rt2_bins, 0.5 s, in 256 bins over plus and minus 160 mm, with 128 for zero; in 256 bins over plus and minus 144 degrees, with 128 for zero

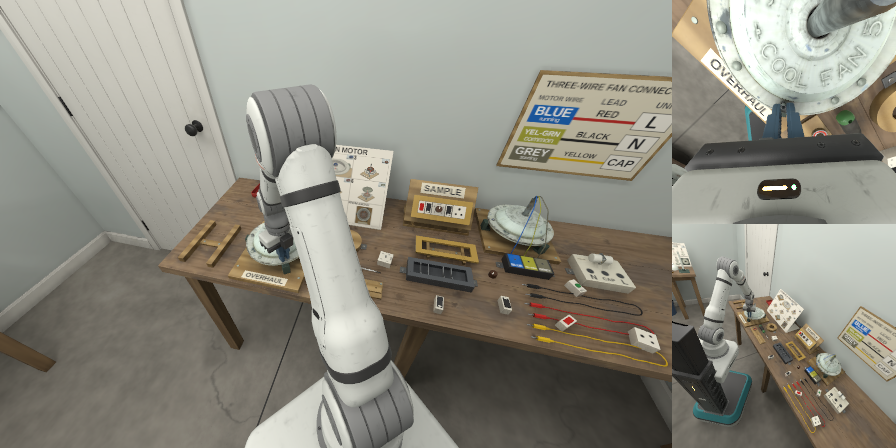R 534 -74 64, 1 0 -100, 14 -99 0, 8. Base. Head -35 43. Camera -8 103 706, 60 -42 -68, -57 -82 0

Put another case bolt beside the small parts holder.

0 89 96 148 128 128 117 255 128 128 128 128 128
